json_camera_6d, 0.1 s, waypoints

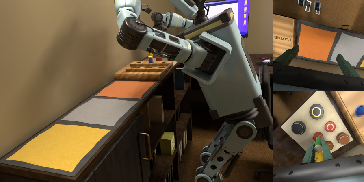R 165 -321 1831, 11 94 33, -72 30 -63, 19. L -14 -248 1235, 10 94 32, -37 34 -87, 110. Base. Camera 429, -10 -94 -33
{"right": {"position": [0.165, -0.321, 1.831], "rotation": [0.690, 0.172, -0.703, -0.716, 0.304, -0.629], "gripper": 0.019}, "left": {"position": [-0.014, -0.248, 1.235], "rotation": [0.924, 0.035, -0.381, -0.370, 0.336, -0.866], "gripper": 0.110}, "base": [0.000, 0.000, 0.000]}

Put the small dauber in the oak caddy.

{"right": {"position": [0.168, -0.307, 1.789], "rotation": [0.684, 0.169, -0.709, -0.721, 0.299, -0.625], "gripper": 0.017}, "left": {"position": [-0.013, -0.249, 1.234], "rotation": [0.924, 0.035, -0.380, -0.369, 0.341, -0.865], "gripper": 0.110}, "base": [0.000, 0.000, 0.000]}
